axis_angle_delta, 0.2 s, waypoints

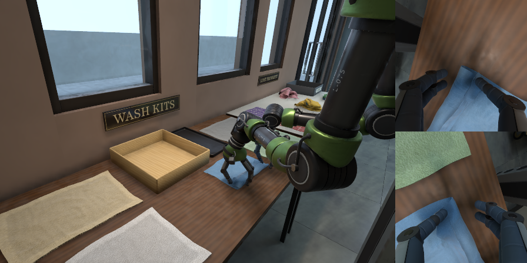R 340 -189 28, -29 -1 -96, -89 36 27, 50, tips 0 -34 145, 12 33 146, -12 33 146. L 366 13 28, -29 0 -96, 91 32 -28, 51, tips 0 35 145, 12 -33 147, -12 -33 146. Base. Camera 52 669 546, 58 -71 -41, -76 -64 4

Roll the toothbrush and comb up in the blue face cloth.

right position: -0.8 0.1 0.2; rotation: 0.37 0.93 -0.03 0.4; gripper: 5.0; thumb: 0.0 0.0 0.0; index: 0.0 0.0 0.0; middle: 0.0 0.0 0.0
left position: -0.8 0.1 0.0; rotation: -0.58 -0.82 -0.04 0.4; gripper: 5.2; thumb: 0.0 0.1 0.0; index: 0.0 0.0 0.0; middle: 0.0 0.0 0.0
base: 0.0 0.0 0.0
